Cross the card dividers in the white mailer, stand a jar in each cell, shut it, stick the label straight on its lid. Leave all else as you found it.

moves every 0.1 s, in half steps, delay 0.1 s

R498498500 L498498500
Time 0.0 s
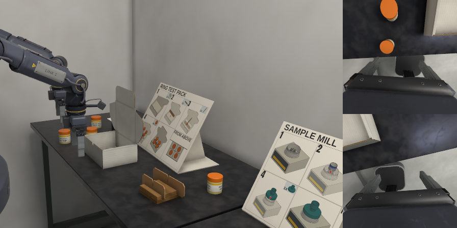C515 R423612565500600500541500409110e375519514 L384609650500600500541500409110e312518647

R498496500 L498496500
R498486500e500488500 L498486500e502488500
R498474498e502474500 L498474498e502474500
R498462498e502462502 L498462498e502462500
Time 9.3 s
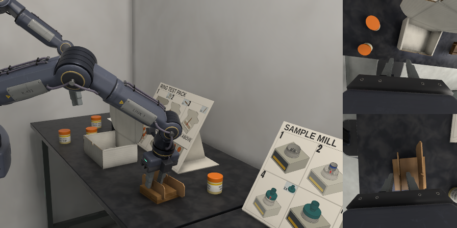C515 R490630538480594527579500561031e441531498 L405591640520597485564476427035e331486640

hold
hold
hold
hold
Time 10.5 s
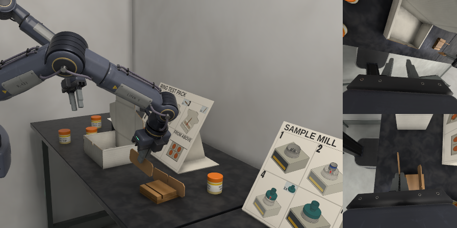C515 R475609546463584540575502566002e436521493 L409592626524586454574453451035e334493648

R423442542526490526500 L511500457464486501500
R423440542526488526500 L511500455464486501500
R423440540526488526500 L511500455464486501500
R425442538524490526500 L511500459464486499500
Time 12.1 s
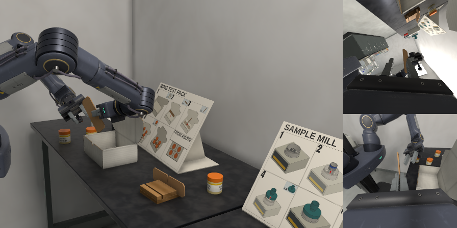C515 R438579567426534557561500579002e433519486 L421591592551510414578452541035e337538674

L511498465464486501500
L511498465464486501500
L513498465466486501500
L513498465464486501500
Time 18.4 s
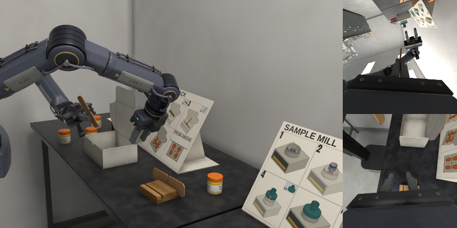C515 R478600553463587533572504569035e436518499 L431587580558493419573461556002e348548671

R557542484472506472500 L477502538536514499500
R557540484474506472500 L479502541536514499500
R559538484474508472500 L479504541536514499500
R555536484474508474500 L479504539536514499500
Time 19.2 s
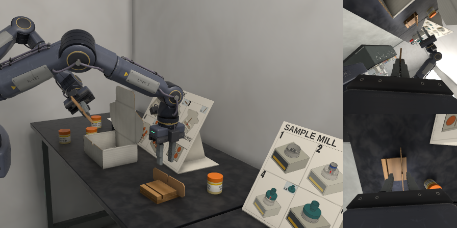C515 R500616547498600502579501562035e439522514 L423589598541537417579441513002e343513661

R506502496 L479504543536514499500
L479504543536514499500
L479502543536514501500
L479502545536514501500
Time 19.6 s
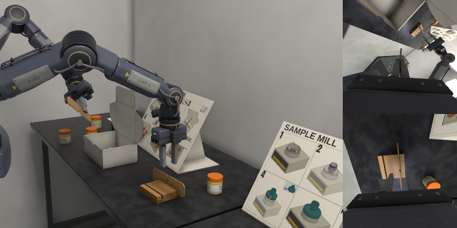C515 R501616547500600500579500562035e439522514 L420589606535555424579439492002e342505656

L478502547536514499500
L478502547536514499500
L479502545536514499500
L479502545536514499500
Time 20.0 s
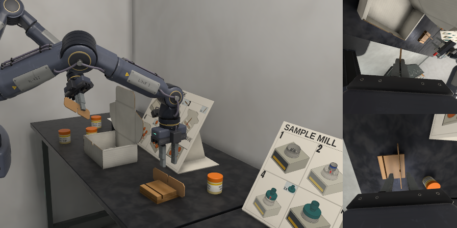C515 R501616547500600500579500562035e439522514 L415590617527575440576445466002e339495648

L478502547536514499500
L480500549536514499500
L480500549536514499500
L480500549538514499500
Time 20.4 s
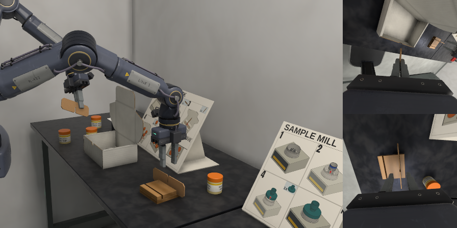C515 R501616547500600500579500562035e439522514 L411591627523588459571456445002e337490642

L480498547536512499500
L480498549536512499500
L480498549536514501500
L480496549536514501500
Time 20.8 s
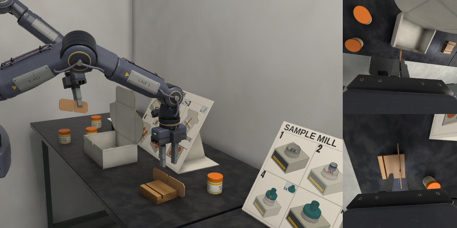C515 R501616547500600500579500562035e439522514 L407591638521596482565472429002e335485636

L480496549536514499500
L480496549536514499500
L482496547534512499500
L485496539530510498500
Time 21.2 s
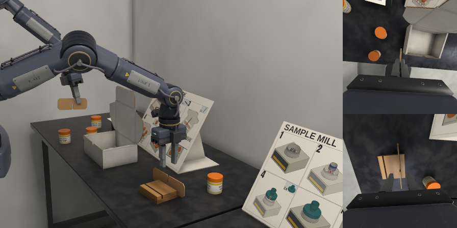C515 R501616547500600500579500562035e439522514 L404590648521598504557491418002e333482631

L488498527520508500500
L493498516512504501500
L496498506506502500500
hold
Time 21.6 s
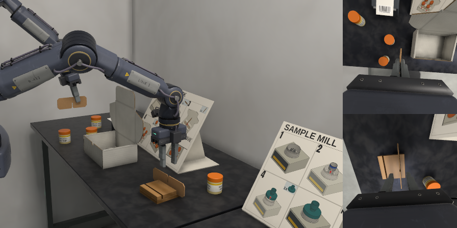C515 R501616547500600500579500562035e439522514 L403590652521597514554500416002e333481629

hold
L498498500
R498508500
R498524500500502500500
R498540500
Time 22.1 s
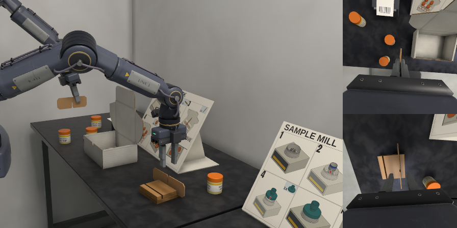C515 R501618547500600500579500562035e440523515 L403589652521597514554500416002e333481629

R498550500
R498550498
R498540498
R498524500
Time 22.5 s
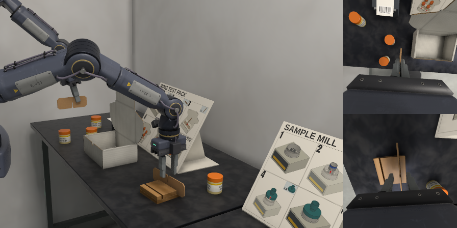C515 R501628547500600500579500561035e442529516 L403590652521597514554500416002e333481629

R498510500
hold
hold
R498496500498500500465
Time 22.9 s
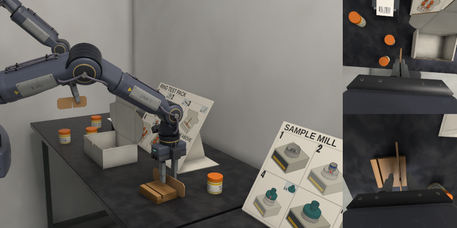C515 R501630547500600500579500561035e442530516 L403589652521597514554500416002e333481629

hold
hold
hold
hold
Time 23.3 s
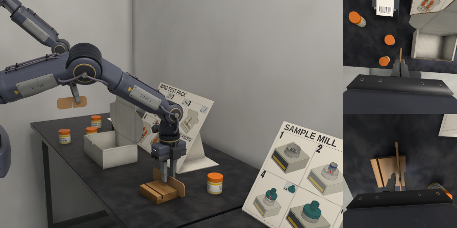C515 R501630547500600499579501561008e442530516 L403590652521597514554500416002e333481629

hold
hold
hold
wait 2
R498478500
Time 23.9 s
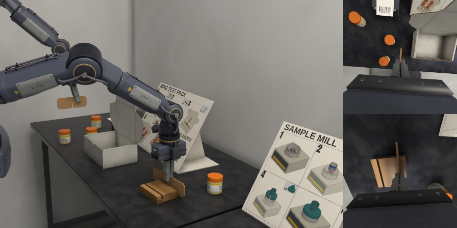C515 R501630547500600499579501561002e442530516 L403590652521597514554500416002e333481629

R494456502
R481438517
R463438535500502500500
R444448554
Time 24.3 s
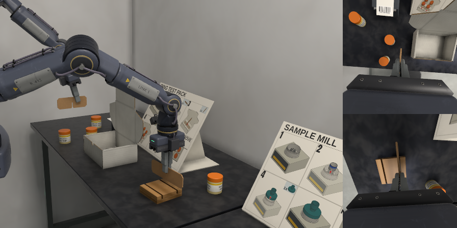C515 R498620550500600500580500561002e439521516 L403589652521597514554500416002e333481629

R427462567500504500500
R420470570
R420472570500502500500
R418474572500502500500
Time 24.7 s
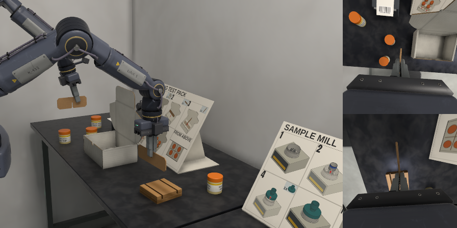C515 R482613565500600499581500559002e433511522 L403590652521597514554500416002e333481629

R420476572
R420478572502504502500
R422478572
R420480576500502500500
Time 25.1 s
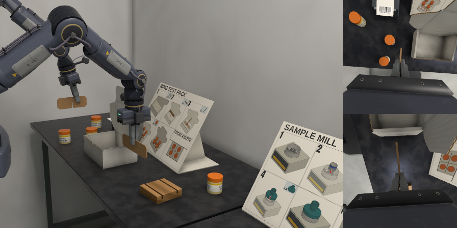C515 R466608580500600500582500557002e427504529 L403590652521597514554500416002e333481629

R424484579500502500500
R428490581
R432494583500504500500
R439500588
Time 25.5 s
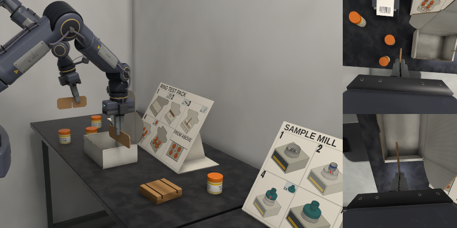C515 R451606597500600500583500555002e422503540 L403590652521597514554500416002e333481629

R443508592500502500500
R455516591
R468520584502502500500
R477518562
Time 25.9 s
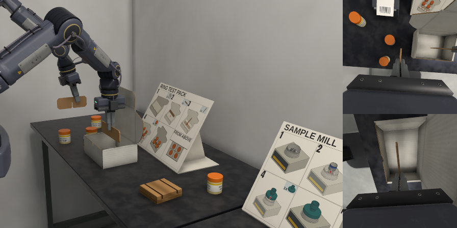C515 R442609617500600499584500554002e418509555 L403590652522597514554500416002e333481629

R485514541502502500500
R493506519
hold
hold
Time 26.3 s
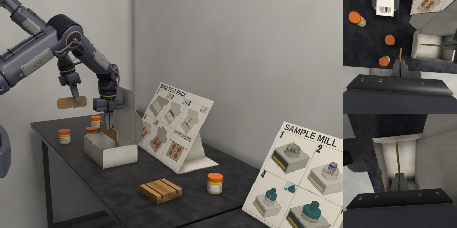C515 R440611622500600500584500553002e417512559 L403590652522597514554500416002e333481629

hold
hold
hold
R500498496
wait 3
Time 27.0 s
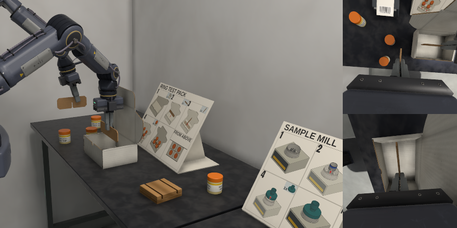C515 R440611622500600500584500554002e418512559 L403590652522597514554500416002e333481629

R500520498
R500544498
R500568498
R500574498
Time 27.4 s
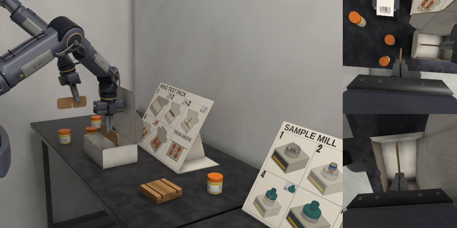C515 R440617622500600500584500554002e419516561 L403590652522597514554500416002e333481629

R500566498
R500548498
R498532500
R498524498
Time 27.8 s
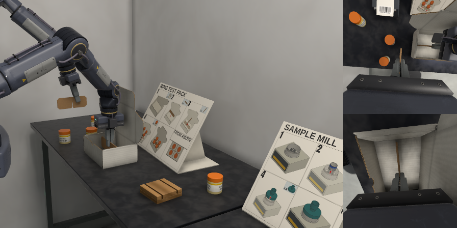C515 R441630622500600500584500554002e420523564 L403590652522597514554500416002e333481629

R498514498
R498504498500500500528
hold
hold
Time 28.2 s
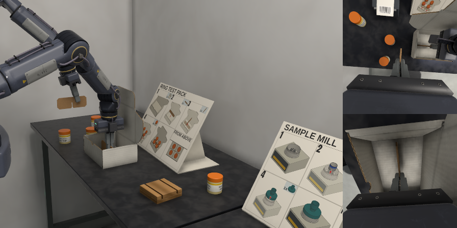C515 R441632622500600500584500554002e421524564 L403590652522597514554500416002e333481629

hold
hold
hold
hold
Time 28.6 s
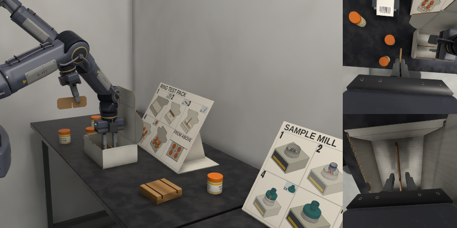C515 R440633622500600500584500554030e421524565 L403590652522597514554500416002e333481629

hold
hold
hold
hold
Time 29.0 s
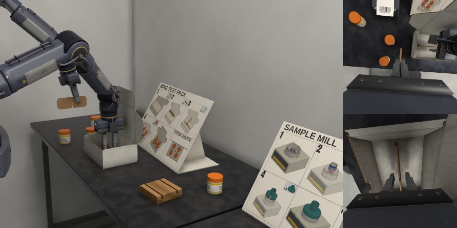C515 R440633622500600500584500554030e421524565 L403590652522597514554500416002e333481629

hold
hold
hold
hold
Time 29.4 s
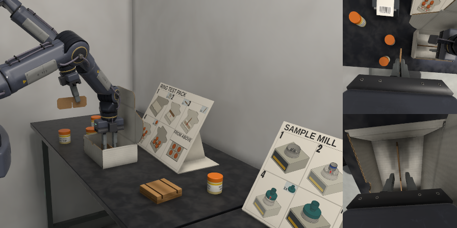C515 R440633622500600500584500554030e420524565 L403590652522597514554500416002e333481629

R500476500
R500450498 L502500496
R501420492500502498500 L515506487
R502410480502506498500 L534514476
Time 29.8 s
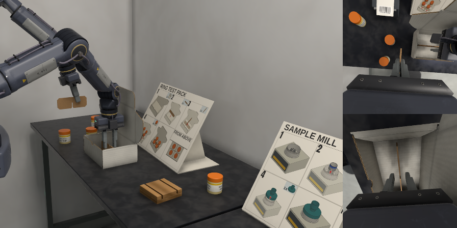C515 R441626622500600500585500553030e419518562 L403590652522597514554500416002e334481628

R514430453506518498500 L557522464
R526468426510530497540 L574528453
R537488415514538497540 L584534446
R542492417514538497540 L586534444
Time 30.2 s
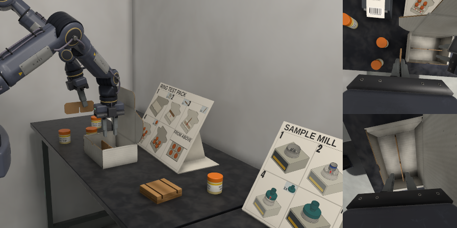C515 R444615611503600505592495540030e420506549 L416595644521597514554501416002e348486625

R552494424514538497540 L588534444
R557496432512536495540 L586534446
R563498435512538495537 L586536446
R569500439514536495500 L578536452
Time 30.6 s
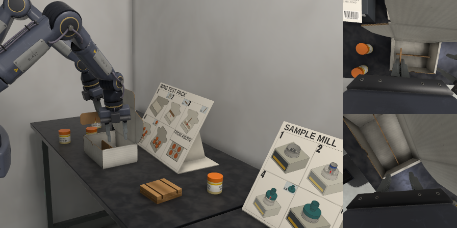C515 R456614596508599514599490513064e422501538 L435603632521597514554501416002e364496618

R574500443514536495500 L557542464
R578500446512538495500 L534550478
R582500450512538495500 L513548491
R586502452514536495500 L502540498
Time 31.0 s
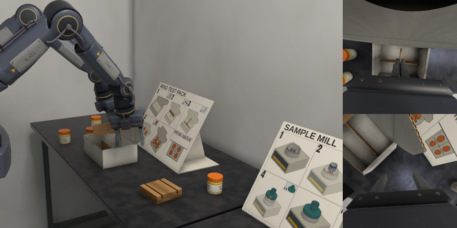C515 R472614584516597520598487484080e425502529 L446613625521597514554500416002e374506614

R588502454514536495500 L498522502
R588502456514538495500
R591502459512538495500
R591504459512536495500
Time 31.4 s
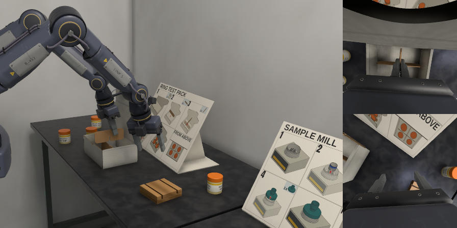C515 R491615574526593525589487457080e431508524 L446617626522597514554500416002e375507614

R591504459514536495500
R591504459514536495500
R593502461512536495500
R593500461512536495500
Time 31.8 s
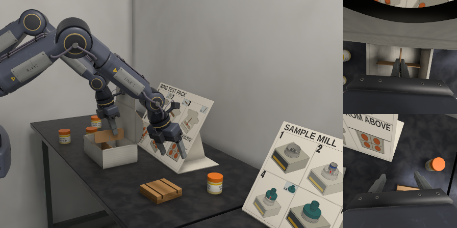C515 R511616565535590526574490434080e436516521 L446617626521597514554500416002e375507614

R591500459514538495500
R590502457514538495500
R586502456512536495500
R575500462510532495500
